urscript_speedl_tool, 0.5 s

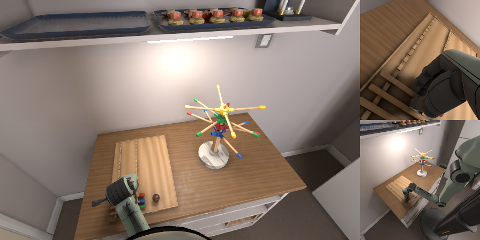R -242 787 307, 3 99 -15, -21 15 97, 5, tips 19 42 149, 30 66 150, 8 66 150, -13 50 68. Base. Head -11 43. Camera 821, 0 68 73, 100 0 0

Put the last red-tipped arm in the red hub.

speedl(in_tool([-0.017, -0.003, -0.065, 0.16, 0.25, 0.11]), a=5)
rq_move(255)
set_thumb([0.000, 0.000, 0.000])
set_index([0.000, 0.000, 0.000])
set_middle([0.000, 0.000, 0.000])
set_ring([-0.002, 0.002, -0.003])
set_base([0.000, 0.000, 0.000])
set_head([0.00, 0.00])
